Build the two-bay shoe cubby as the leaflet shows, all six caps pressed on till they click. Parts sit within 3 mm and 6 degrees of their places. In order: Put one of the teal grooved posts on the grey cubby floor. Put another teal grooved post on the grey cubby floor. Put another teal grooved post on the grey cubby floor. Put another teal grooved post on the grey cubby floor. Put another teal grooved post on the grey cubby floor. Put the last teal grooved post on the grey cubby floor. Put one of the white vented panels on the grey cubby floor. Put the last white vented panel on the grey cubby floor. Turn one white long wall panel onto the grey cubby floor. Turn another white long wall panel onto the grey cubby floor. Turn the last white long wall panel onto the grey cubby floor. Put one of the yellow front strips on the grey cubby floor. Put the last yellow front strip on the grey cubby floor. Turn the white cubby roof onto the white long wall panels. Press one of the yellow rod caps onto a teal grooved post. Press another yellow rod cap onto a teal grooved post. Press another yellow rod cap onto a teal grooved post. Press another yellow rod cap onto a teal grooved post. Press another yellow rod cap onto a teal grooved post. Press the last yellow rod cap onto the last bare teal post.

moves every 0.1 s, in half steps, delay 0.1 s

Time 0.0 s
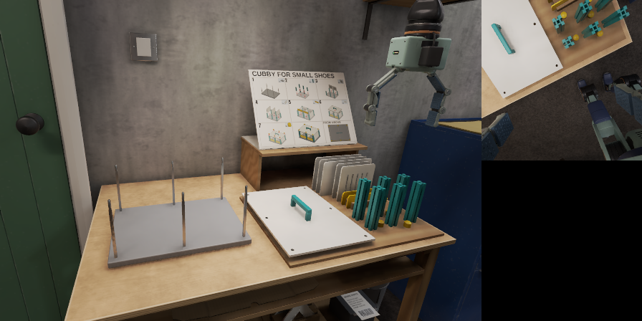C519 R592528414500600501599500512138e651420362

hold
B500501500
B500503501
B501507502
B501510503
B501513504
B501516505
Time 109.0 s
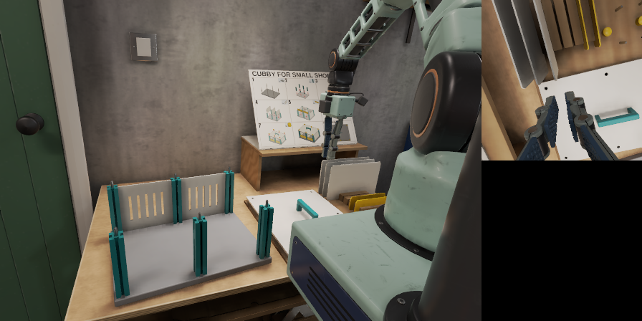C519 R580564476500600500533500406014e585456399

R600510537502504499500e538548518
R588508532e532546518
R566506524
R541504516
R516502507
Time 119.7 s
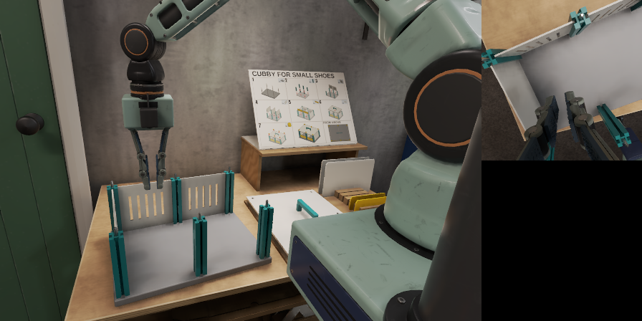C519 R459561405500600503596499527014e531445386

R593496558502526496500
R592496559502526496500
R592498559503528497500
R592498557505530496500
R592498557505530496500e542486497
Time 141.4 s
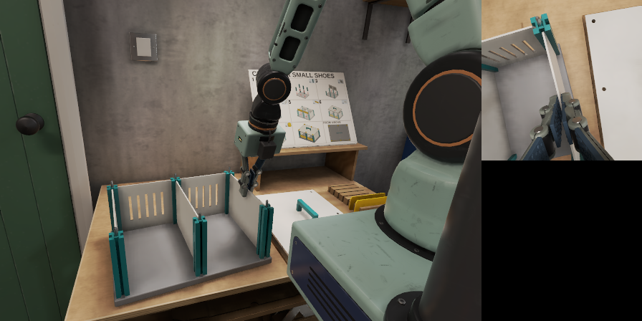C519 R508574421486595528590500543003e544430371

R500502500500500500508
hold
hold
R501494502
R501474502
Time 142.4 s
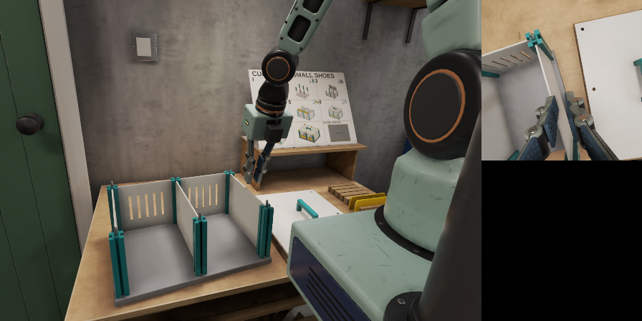C519 R516564424488595528594502535014e559426367

R585514534493534503500
R579516531493534503500
R572516529494534502500
R570514529494536502500
R567514526494536502500
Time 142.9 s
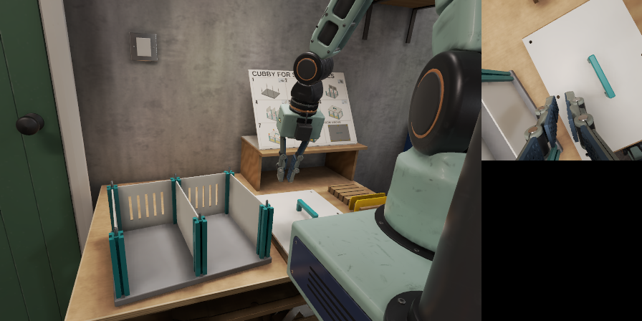C519 R539568433494597524600506500014e569429372

R566514524493534501500
R563514524493534501500
R560514523494534502500
R560516523494534502500
R559514525494534502500
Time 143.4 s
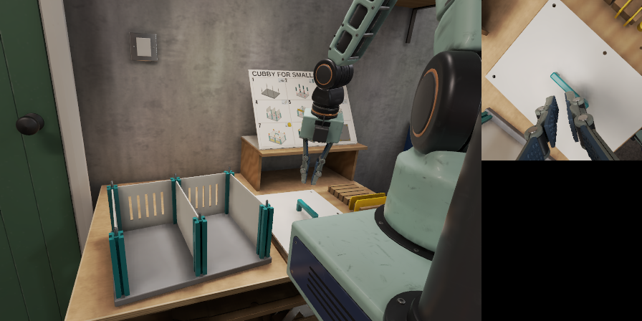C519 R555572439498598520595508471014e575433377

R560516523494534502500
R560516523494534502500e528520519
R562516522494536502500e529524520
R563516524494536502500
R561516525494534502500
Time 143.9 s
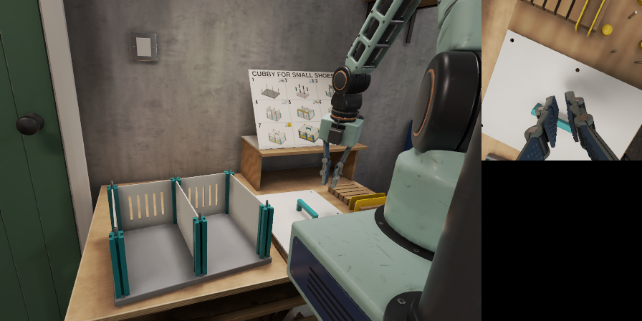C519 R572576445501599513580507441014e583439383

R564518525493534501500
R567518526493534501500
R568518527494534502500
R575520529494534502500
R579522531494534502500
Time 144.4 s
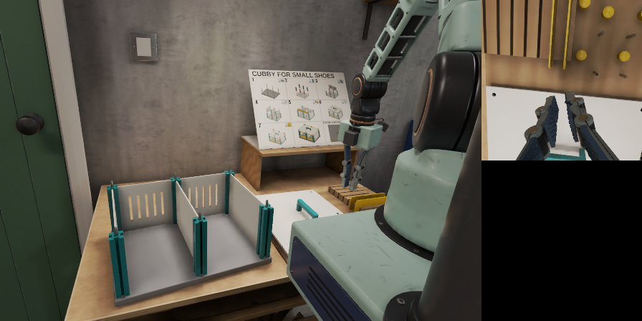C519 R590581452502600506557504418014e590448390

R582524534494532502500e542548523
R580524533496530501500
R567520526498522501500
R548514518498514501500
R526506510
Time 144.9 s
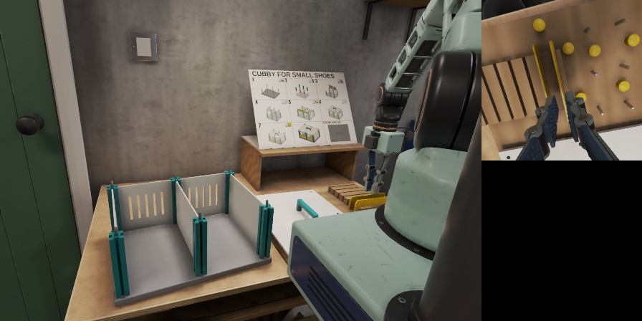C519 R610587460500600501533501406014e599460395

hold
hold
hold
R499518498
R497536497
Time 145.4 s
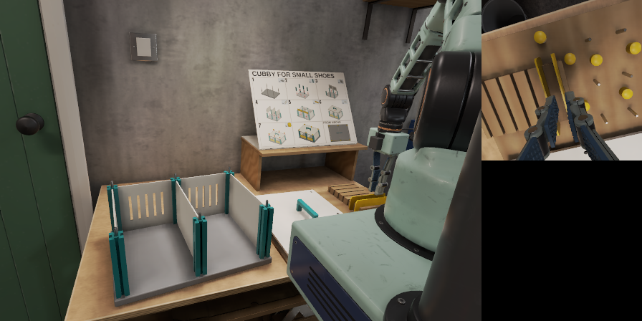C519 R612588461500600501532500405014e600461396

R497546497
R499540498
R500524500502500499500
hold
hold
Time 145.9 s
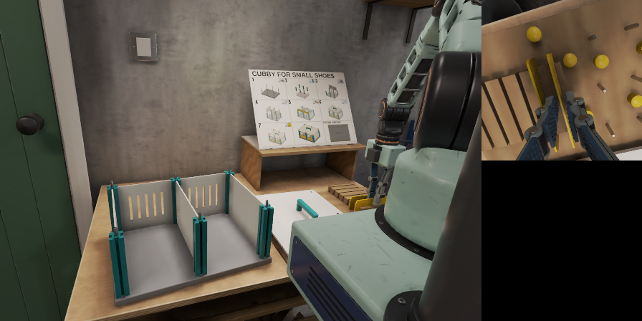C519 R612597460501600501532500405014e600466398

R500498500500500500486
hold
hold
hold
hold
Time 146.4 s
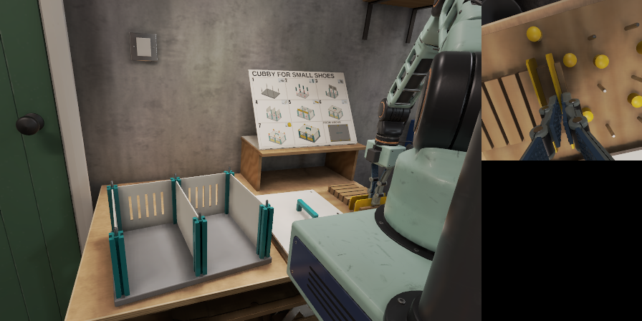C519 R612596460501600501532500405003e600466398

hold
R501496502
R501474502
R497450500
R477434488e490450472
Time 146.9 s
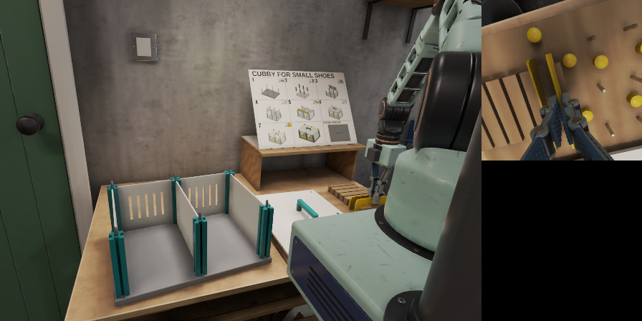C519 R612591460501600501532501405002e599462396

R456434474
R434440460
R421452451498498501500
R413462447
R414466448497498500500
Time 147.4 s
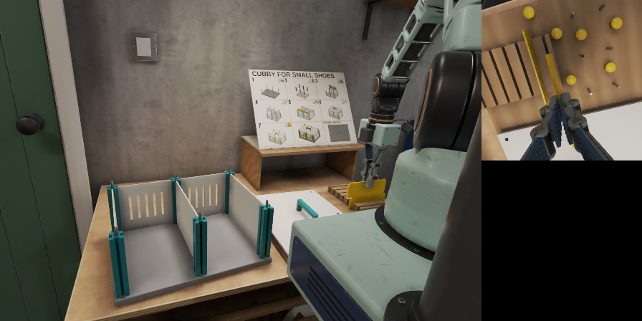C519 R597577451501600502533501405002e589445387

R414468448497498500500
R413470447e461458465
R415470446498498501500
R413470447
R412472448498498501500
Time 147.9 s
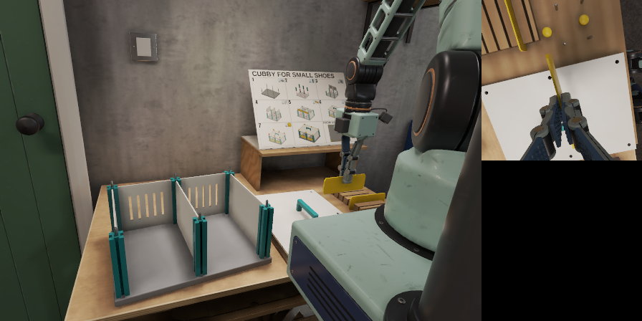C519 R571568435501600502534501406002e576432377

R410474447498498501500
R412474445498496501500
R413476447
R412478448498498501500
R410478447e472484466
